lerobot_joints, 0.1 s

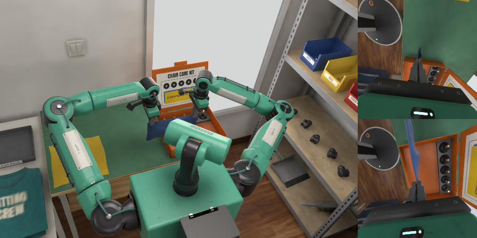R joints 93 55 -75 113 101 -101 -30, 516 -255 1069, 0 8 -100, 100 0 0, 3. L joints 114 15 -100 98 -67 79 -12, 521 -40 1075, 0 -8 -100, 100 -1 0, 3. Torso joints 601. Base. Camera -433 291 2137, 63 -31 -71, -36 -93 9
{"right_j1.pos": 93.1, "right_j2.pos": 55.2, "right_j3.pos": -75.0, "right_j4.pos": 113.5, "right_j5.pos": 100.9, "right_j6.pos": -101.4, "right_j7.pos": -30.0, "right_grip.pos": 2, "left_j1.pos": 114.0, "left_j2.pos": 15.2, "left_j3.pos": -100.0, "left_j4.pos": 97.7, "left_j5.pos": -66.7, "left_j6.pos": 79.4, "left_j7.pos": -11.6, "left_grip.pos": 2, "t1.pos": 600.5, "forward.pos": 0.0, "left.pos": 0.0, "turn_left.pos": 0.0}

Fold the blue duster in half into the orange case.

{"right_j1.pos": 91.9, "right_j2.pos": 62.7, "right_j3.pos": -73.7, "right_j4.pos": 114.9, "right_j5.pos": 101.2, "right_j6.pos": -102.2, "right_j7.pos": -36.5, "right_grip.pos": 5, "left_j1.pos": 113.6, "left_j2.pos": 8.6, "left_j3.pos": -98.9, "left_j4.pos": 94.6, "left_j5.pos": -66.4, "left_j6.pos": 78.2, "left_j7.pos": -7.5, "left_grip.pos": 5, "t1.pos": 601.0, "forward.pos": 0.1, "left.pos": 0.0, "turn_left.pos": 0.0}
